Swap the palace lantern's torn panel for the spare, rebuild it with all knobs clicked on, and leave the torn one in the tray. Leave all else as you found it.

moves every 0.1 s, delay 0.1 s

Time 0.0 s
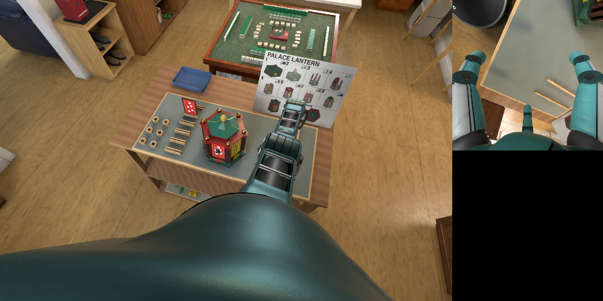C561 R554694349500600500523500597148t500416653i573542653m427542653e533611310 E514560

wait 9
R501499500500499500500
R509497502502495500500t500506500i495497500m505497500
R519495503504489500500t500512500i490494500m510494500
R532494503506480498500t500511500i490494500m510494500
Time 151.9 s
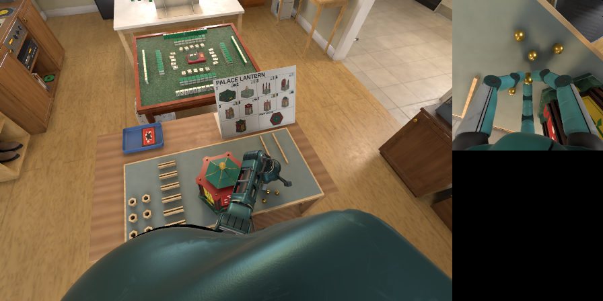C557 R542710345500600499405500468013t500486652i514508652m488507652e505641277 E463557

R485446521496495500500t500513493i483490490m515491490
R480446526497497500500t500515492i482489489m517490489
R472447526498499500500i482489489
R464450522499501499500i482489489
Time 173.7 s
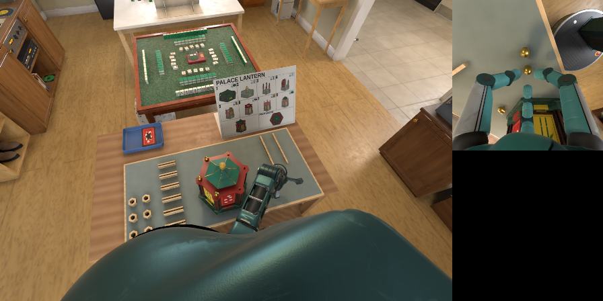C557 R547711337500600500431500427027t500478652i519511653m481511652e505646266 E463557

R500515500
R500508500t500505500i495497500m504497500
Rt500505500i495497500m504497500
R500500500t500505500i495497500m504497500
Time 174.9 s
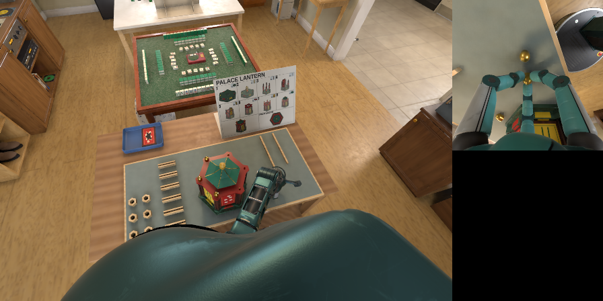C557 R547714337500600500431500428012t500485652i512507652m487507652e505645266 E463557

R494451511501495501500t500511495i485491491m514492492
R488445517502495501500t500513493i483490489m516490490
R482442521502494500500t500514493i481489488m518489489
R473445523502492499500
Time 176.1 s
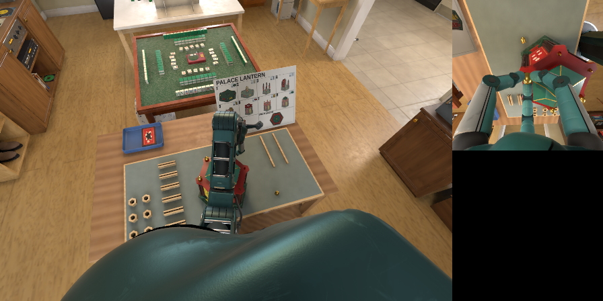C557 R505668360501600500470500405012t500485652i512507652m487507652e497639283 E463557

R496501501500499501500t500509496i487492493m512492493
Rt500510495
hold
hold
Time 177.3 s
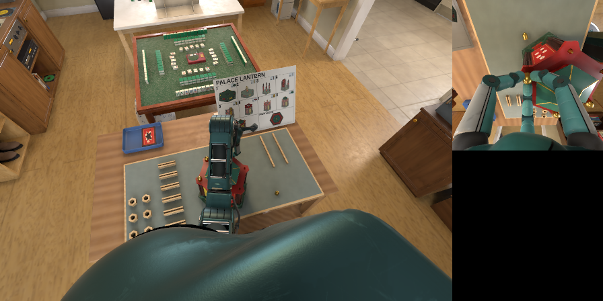C557 R503674361500600500471500404013t500485652i512507653m487507652e495640283 E463557

R500508500
R500508500
R500505500
Rt500511495i485491491m514491492
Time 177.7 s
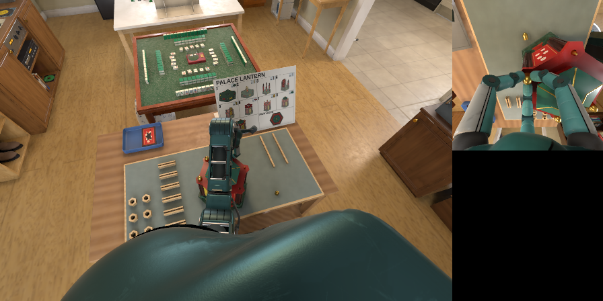C557 R503676361500600500471500404013t500485652i512507652m487507652e495640282 E463557

Rt500512494i483490489m516490490
Rt500514493i481489488m518489489
Rt500510495i486491492m514492492
R500502500t500504499i495497498m505497498
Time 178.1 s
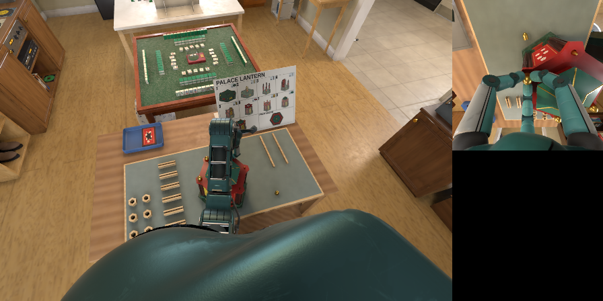C557 R503676361500600500471500404012t500485652i512507652m487507652e495640282 E463557

R500501500t500499500i501500500m499500500
R500501500t500499500i501501500m499501500
R500499500t500498500i501501500m499501500
R500490500t500498500i502501500m498501500
R501479500t500495500i506503500m496502500
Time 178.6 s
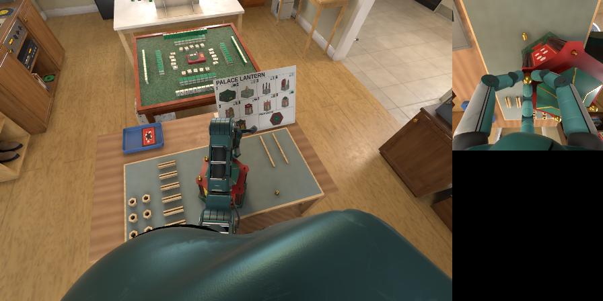C557 R503676361500600500471500404017t500483652i514508653m485509652e495640282 E463557

R507477498501502500500m496502500
R517481495501505500500i504502500
R534489490502511500500t500498500
R549498486502515500500
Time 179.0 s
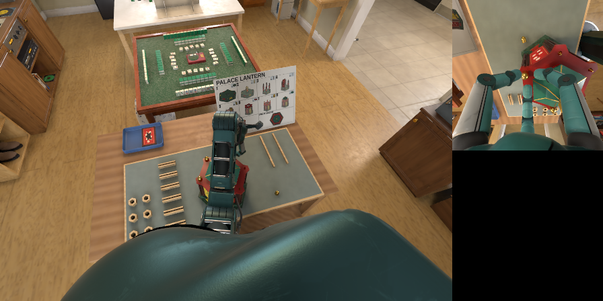C557 R509667359500600502466502406027t500479652i519511653m481511652e497639283 E463557

R555513483501516500500
R554526482500515500500
R549536481500514500500
R543541480500513500500
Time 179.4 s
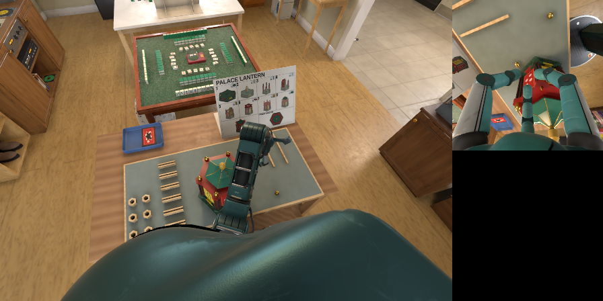C557 R532674352500600503445502416028t500478652i519511653m481511652e503641278 E463557

R539545479499511500500
R537547478498510500500
R534548476498510500500
R530546477499509499500
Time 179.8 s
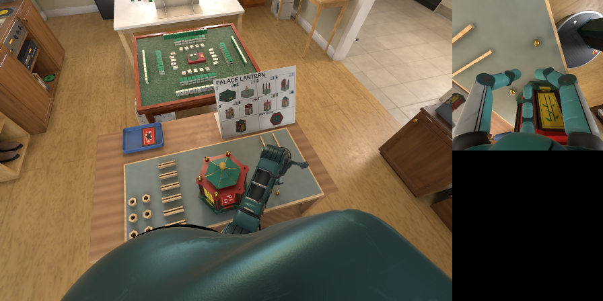C557 R549694343499600501432500427028t500478652i519511653m481511652e507643271 E463557

R520538483500506499500
R510528490500504499500
R504516496
hold
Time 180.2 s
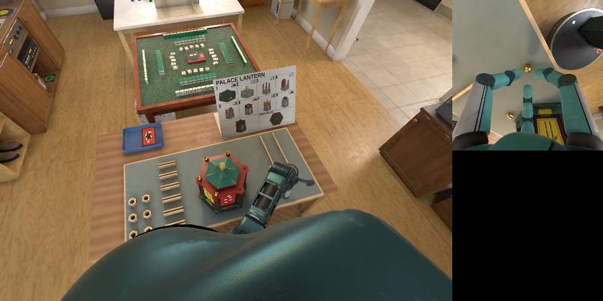C557 R557709336499600500425499433028t500478652i519511653m481511652e509644269 E463557

hold
hold
hold
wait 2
R500510500
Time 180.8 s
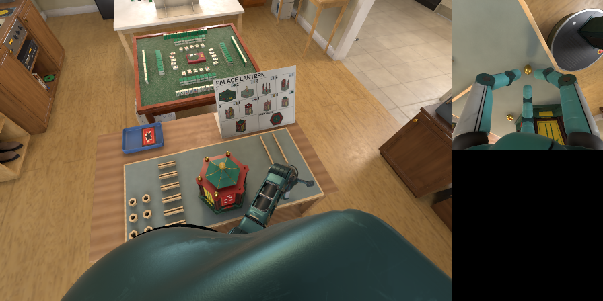C557 R557709336500600500425500433028t500478652i519511653m481511652e509644269 E463557

R500520500t500502500i497498500m502499500
R501520500t500504500i495497500m504498500
R501515500t500504500
R500508500t500504500i495497500m504498500
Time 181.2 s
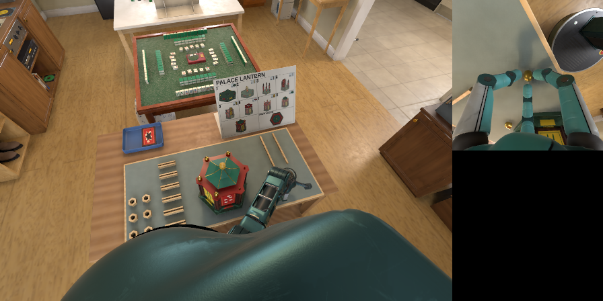C557 R557717336500600500426500433022t500480652i516509653m483510652e510643270 E463557

Rt500504500i495497500m504498500
Rt500504500i495497499m504498500
Rt500504500i499500499m501500500
Rt500503498i494497496m505497497
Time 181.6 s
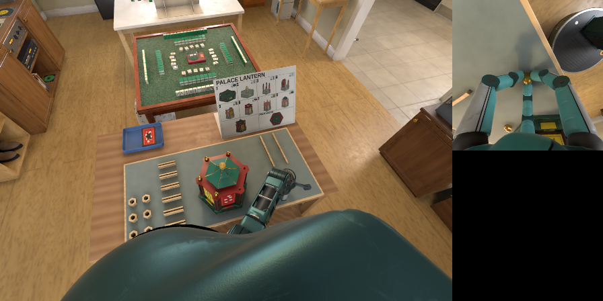C557 R557718336500600500425500433015t500484653i513508653m486508653e510643270 E463557

Rt500508495i487492492m513493492
Rt500513493i480489488m519489488
R500498500t500514493i480489488m519489488
R500488500
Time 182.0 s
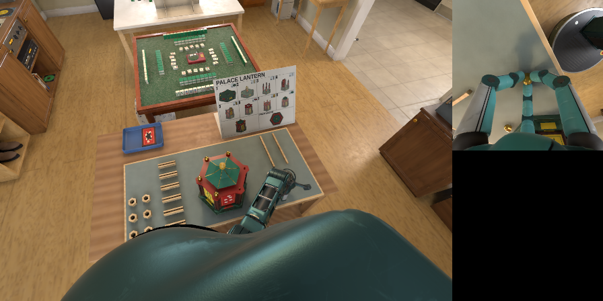C557 R557718336500600500425500433012t500485651i512507652m487508652e510643270 E463557

R499475500
R493462502500503500500
R487454504500506500500
R480450506501510499500
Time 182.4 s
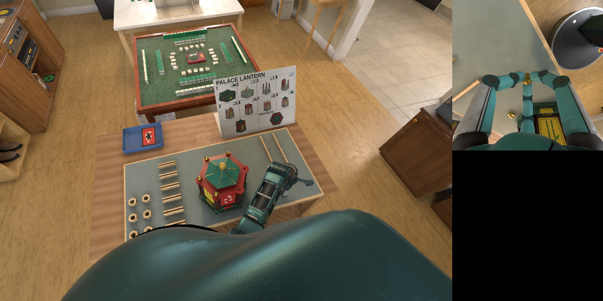C557 R555705337500600501424501436012t500485651i512507652m487508652e508644268 E463557

R474447508502513499500
R470447509503513499500
R468448510503513499500
R465451510502513499500
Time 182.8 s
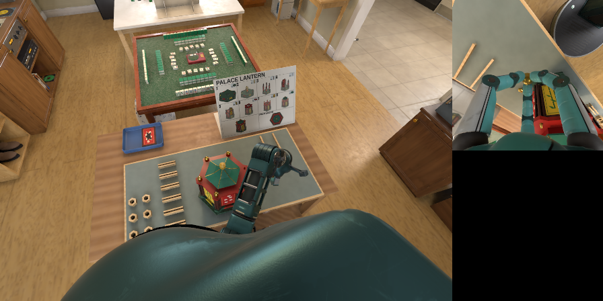C557 R544682340503600505413505450012t500485651i512507652m487508652e504645269 E463557

R461457510501513501500
R458471510498512502500
R459485509496511503500
R468500506496508503500
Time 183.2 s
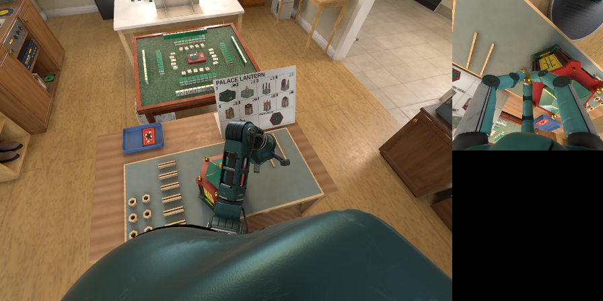C557 R527667344503600505406504467012t500485651i512507652m487508652e500642277 E463557

R479509503496505503500
R490508501
hold
R500500500
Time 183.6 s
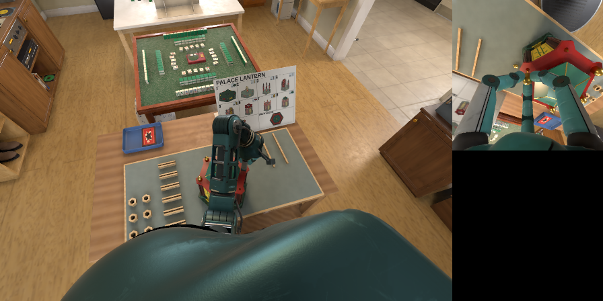C557 R519669345500600500404500473012t500485651i512507652m487508652e497640281 E463557

hold
Ri482490489
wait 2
R500506500
R500511500
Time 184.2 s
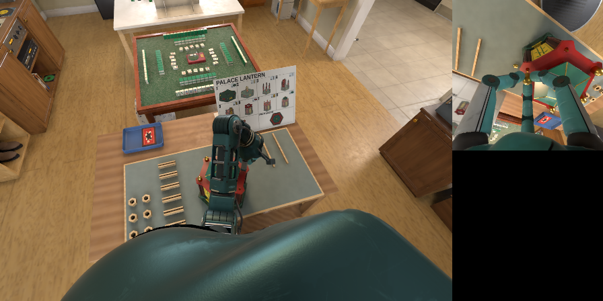C557 R519669345500600500404500473012t500485651i512507652m487508652e497640281 E463557

R500511500
R500509500
R500509500
R500508500
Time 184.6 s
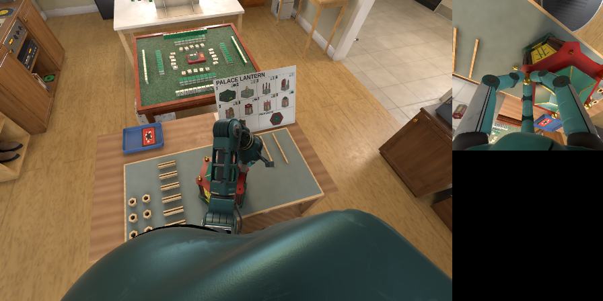C557 R519674345500600500404500473012t500485651i512507652m487508652e497641280 E463557

R500508500
R500507500
R500505500
hold
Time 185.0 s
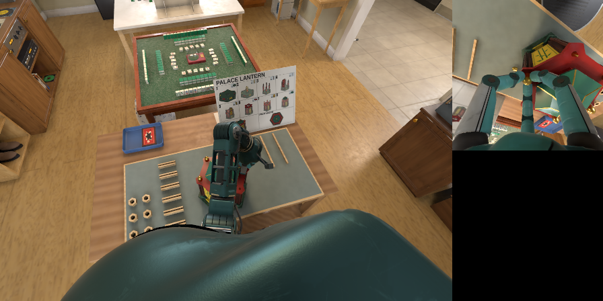C557 R519677346500600501404500473012t500485651i512507652m487507652e497642279 E463557

hold
R500502501499500500500t500507497i491495495m510494495
R500501500t500500501i499500500m501500500
R500501500t500499500i501500500m499500500
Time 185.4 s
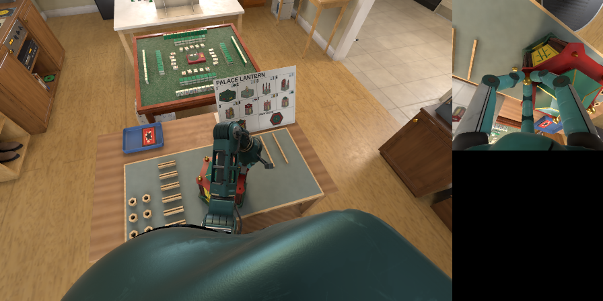C557 R519676346500600500404500473013t500485652i512507652m487508652e497642279 E463557

R500499500t500498500i501501500m499501500
R500490500t500498499i501501499m499501499
R500480501t500501499i499499499m501499499
R500477506499498500500t500496500i504502500m496502500
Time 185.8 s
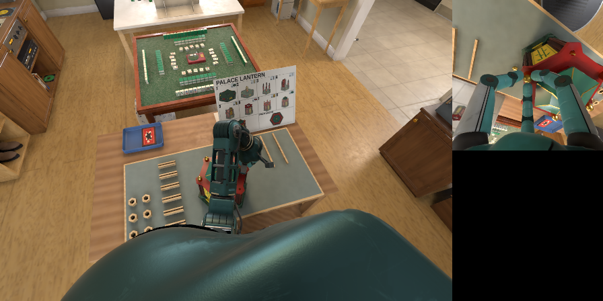C557 R519673345500600500404500473017t500483652i514508652m485509652e497641279 E463557

R500480512498495501500t500494501i507504501m494503501
R500487523497491502500
R501496532496487503500t500496500
R501509534497484503500t500498500i502501500m498501500
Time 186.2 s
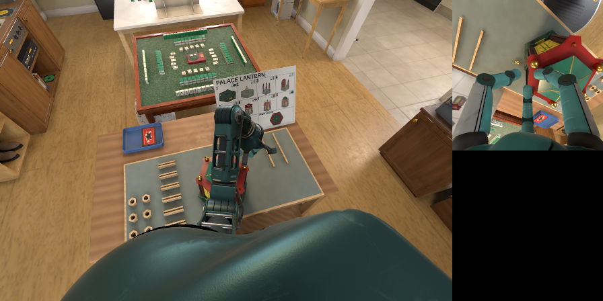C557 R519666353498600496407497464029t500477652i520511653m480511652e498637287 E463557

R501521531497484504500
R501530526498484504500
R501536521499484504500
R501539515499484505500
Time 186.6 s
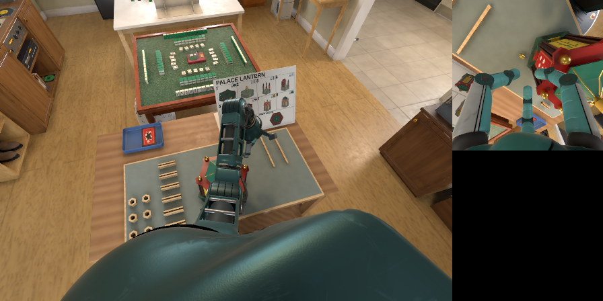C557 R519676365494599490419489442031t500476652i521512653m479512652e500631296 E463557

R501538512499484505500
R500531507500487504500
R500522503500492502500
R500512500500496501500
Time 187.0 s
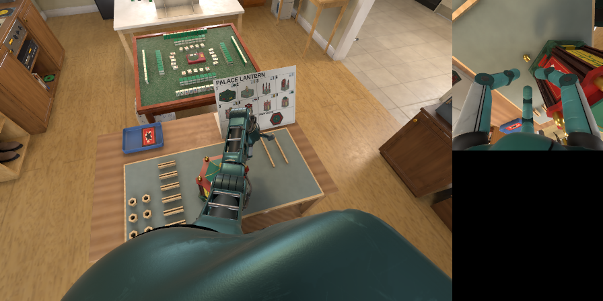C557 R519691369490598486434483427032t500476652i521512653m479512652e502627300 E463557

hold
hold
hold
R501505500e500506499
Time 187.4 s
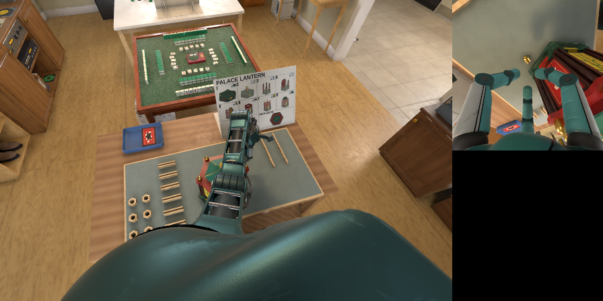C557 R519693370490598486435482426032t500476652i521512653m479512652e503627300 E463557

R501514500e500514499
R500521500e500520499
R499524500e500522500
R500524500e500522500
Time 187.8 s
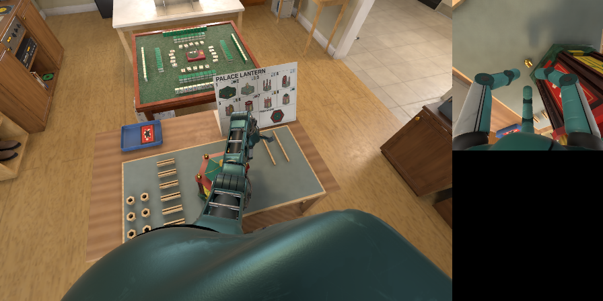C557 R519693369490598486435482426032t500476652i521512653m479512652e503626300 E463557

R500521500e500522499
R500515500e500520499
R500507500
hold
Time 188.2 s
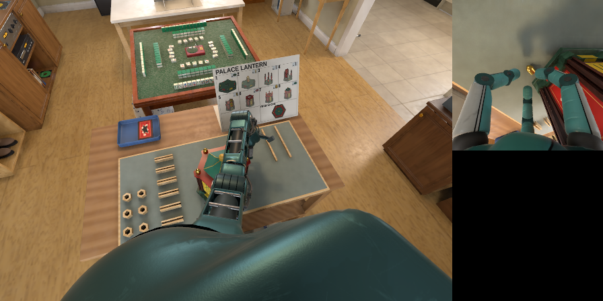C557 R519693370490598486435483426032t500476652i521512653m479512652e503627300 E463557

hold
hold
hold
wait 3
R499504499501504499500
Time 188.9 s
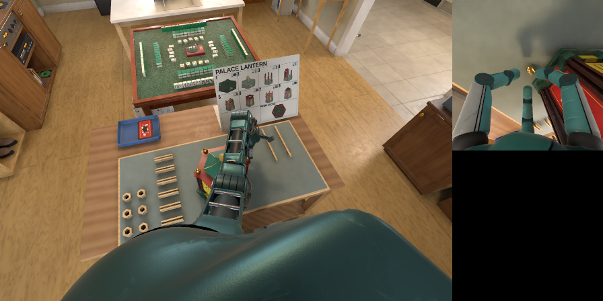C557 R519693370490598486435483426032t500476652i521512653m479512652e503627300 E463557

R499508499501508498500
R498510498501512497500
R498510498501513497500
R498512498500509498500
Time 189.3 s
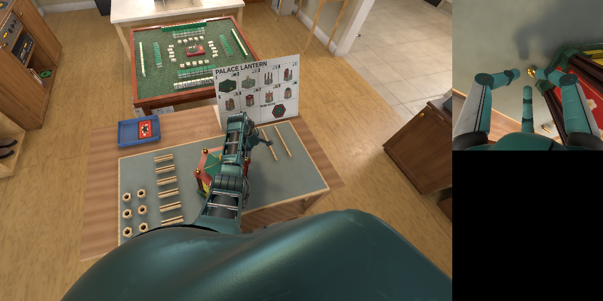C557 R519696369491599488425486435032t500476652i521512653m479512652e502628300 E463557

R498514498500505499500
R499513498
R499511498
R499506499
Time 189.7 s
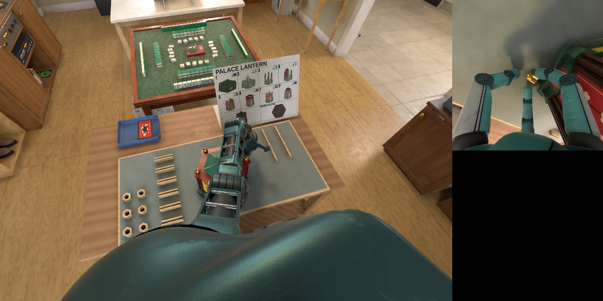C557 R518702368492599489421487440032t500476652i521512653m479512652e501627300 E463557

hold
hold
Rt500502500i497499500m502499500
Rt500504500i496497500m504498500
Rt500504500
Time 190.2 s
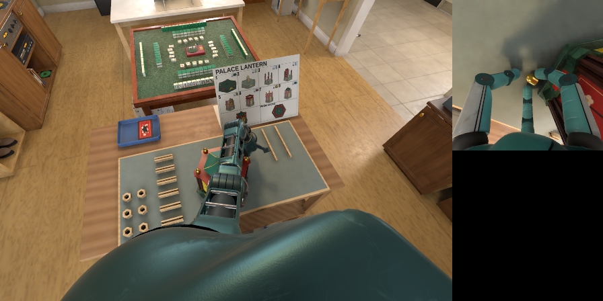C557 R518703368492599489421487440030t500477652i520511653m480512652e501627300 E463557

Rt500504500i495497500m504498500
Rt500504500i495497500m504498500
Rt500504500i499500500m504498500
Rt500504500m504498500
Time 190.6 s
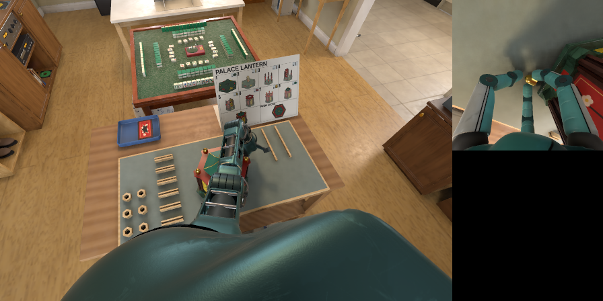C557 R518703368492599489421487440019t500482652i515509653m484509652e501627300 E463557

Rt500504500m500500499
Rt500504501m499500500
Rt500504501
Rt500505500
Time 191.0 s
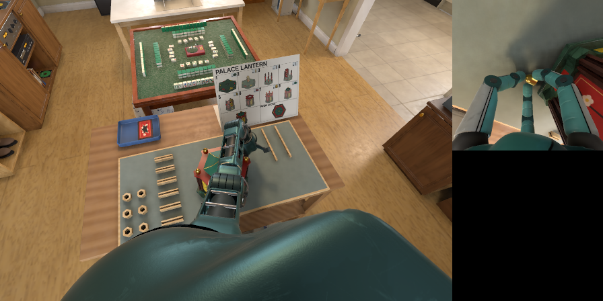C557 R518703368492599489421487440016t500487653i516509653m485509652e501627300 E463557

Rt500502498i496498498m503498498
R500500500t500504497i493496497m506496497
R503500502t500502498m505497498
R506500504i495497498
